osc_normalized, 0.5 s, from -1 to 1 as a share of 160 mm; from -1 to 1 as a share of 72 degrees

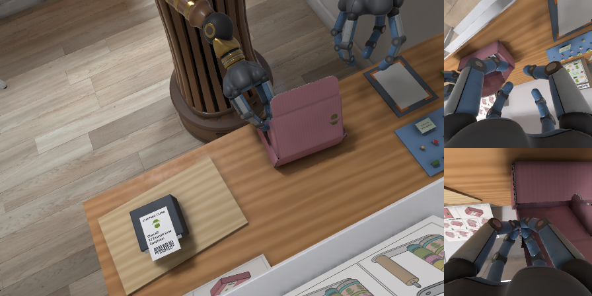R 585 -76 913, 90 6 -43, 29 67 69, 2, tips 0 -7 177, 14 3 180, 4 14 180, -10 3 177. L 553 205 997, 50 -15 -85, -18 95 -27, 39, tips 0 30 179, 42 0 179, 0 -29 179, -64 0 182. Base. Camera 837 -270 1601, -33 8 -94, 42 91 -7

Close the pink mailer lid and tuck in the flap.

[-0.001, 0.002, 0.001, 0.000, 0.000, 0.000, 1.00, 0.000, 0.000, 0.000, 0.000, 0.007, 0.000, 0.007, 0.001, 0.001, 0.000, 0.000, 0.000, 0.059, -0.215, 0.173, 0.052, -0.003, -0.139, 0.60, 0.000, 0.000, 0.000, 0.000, 0.000, 0.000, 0.000, 0.000, 0.000, -0.091, 0.000, -0.018, 0.000, 0.000, 0.000]
